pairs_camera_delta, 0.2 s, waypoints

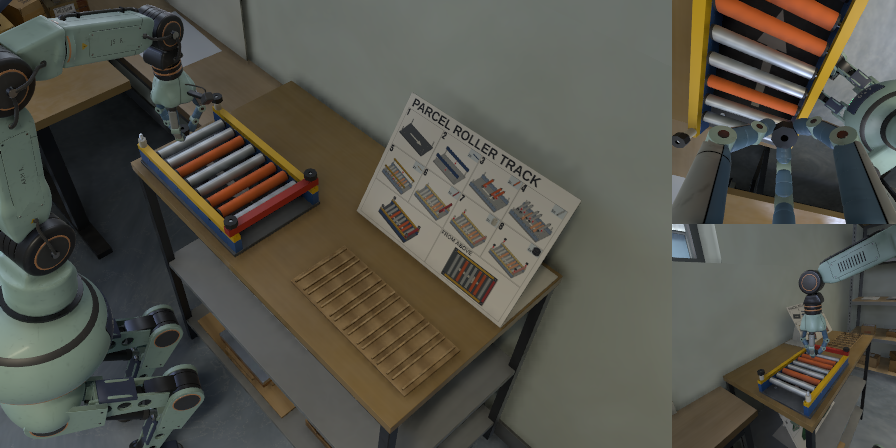R -340 -210 1447, 2 67 74, -85 40 -35, 24, tips 0 -20 146, 17 10 146, -17 10 146. Base. Camera 1108, 0 -66 -75

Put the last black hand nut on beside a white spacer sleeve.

position x=-58 y=-15 z=+29 rotation rx=+0.6 ry=-12.0 rz=-12.7 grip=-15 thumb thumb_x=+0 thumb_y=+8 thumb_z=-4 index index_x=-10 index_y=-7 index_z=-5 middle middle_x=+9 middle_y=-3 middle_z=-4 | base forward=+0 left=+0 turn_left=+0.0
